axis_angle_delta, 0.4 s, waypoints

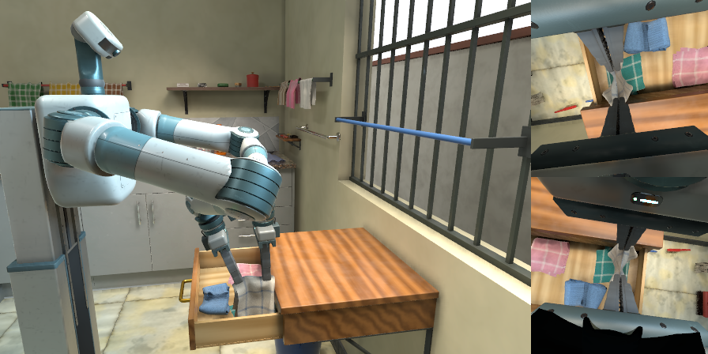R 436 -144 857, 36 0 -93, 0 -100 0, 3. L 522 -144 858, 5 0 -100, 0 100 0, 2. Base. Camera 378 -1049 1372, 15 96 -23, 99 -16 -1

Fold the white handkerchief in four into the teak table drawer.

right position: 0.0 2.4 -1.1; rotation: 0.14 -0.99 0.01 0.5; gripper: 0.0
left position: 0.0 2.4 -1.2; rotation: -0.95 -0.29 0.04 0.1; gripper: 0.5
